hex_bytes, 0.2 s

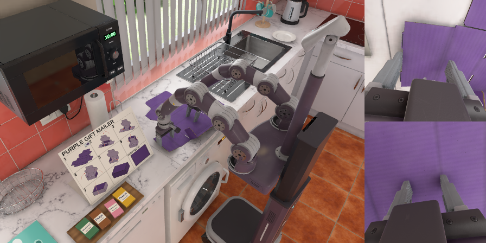R 86 1209 1312, -21 95 -22, -71 0 70, 55. L -66 1196 1110, 4 100 4, 71 -6 70, 82. Base. Camera 2137, 2 69 73, 100 -2 0

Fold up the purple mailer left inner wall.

8008008008008008006A17FF80A7F0800800800262800800800
